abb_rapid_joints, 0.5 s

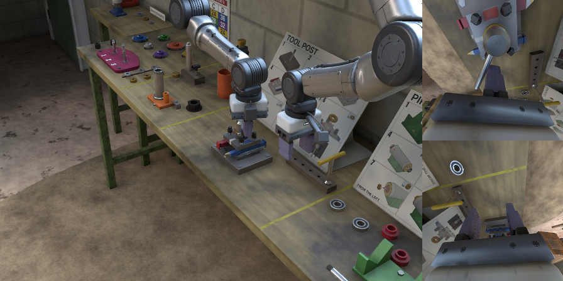R joints -29 54 -65 121 -9 -63 -6, -22 -248 179, 0 0 -100, -100 8 0, 51. L joints -5 10 -93 92 -5 -82 -26, -12 -49 129, 0 0 -100, 87 -49 0, 0. Torso joints 710. Base. Camera -717 -904 818, 47 69 -55, 82 -57 -1
T_ROB_R: MoveAbsJ [-28.9,53.6,-65.1,121.0,-9.1,-63.1,-6.0], vmax, fine, tool0;
T_ROB_R: g_MoveTo 50.5;
T_ROB_L: MoveAbsJ [-4.6,10.1,-92.7,92.4,-5.1,-82.5,-25.8], vmax, fine, tool0;
T_ROB_L: g_MoveTo 0.0;
Set_torso [710.3];
Set_base [0.0,0.0,0.0];

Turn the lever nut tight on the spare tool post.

T_ROB_L: MoveAbsJ [-5.9,22.6,-93.8,101.4,-7.5,-79.1,-24.1], vmax, fine, tool0;
T_ROB_L: g_MoveTo 0.5;
